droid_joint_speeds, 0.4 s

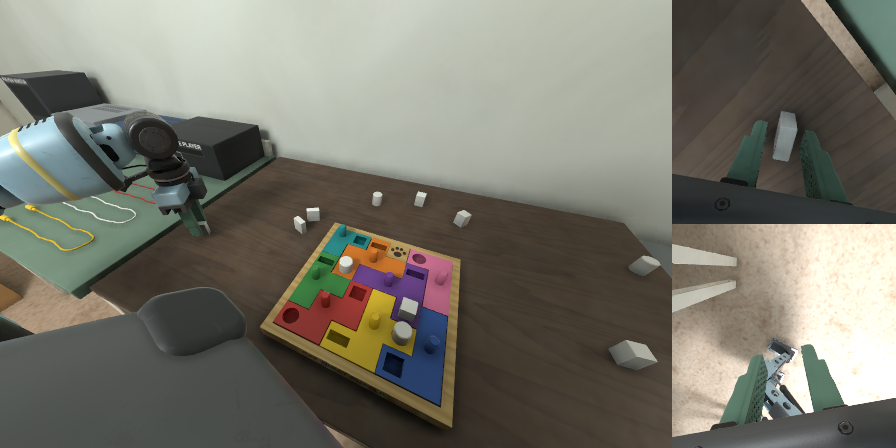R joints 122 135 -62 137 111 -104 -123, 169 -505 110, 1 1 -100, -79 -62 -1, 33. L joints 126 108 -84 116 93 -96 -32, 319 563 30, 0 -1 -100, 64 77 -1, 31. Torso joints 267. Base. Head 40 40. Camera 220 55 376, 58 49 -65, 64 -77 0

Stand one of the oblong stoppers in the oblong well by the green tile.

[0.00, 0.00, 0.00, 0.00, 0.00, 0.00, 0.00, 0.70, 0.00, -0.01, 0.00, -0.01, 0.00, 0.00, 0.00, 1.00, 0.000, 0.000, 0.000, 0.000, 0.00, 0.00]
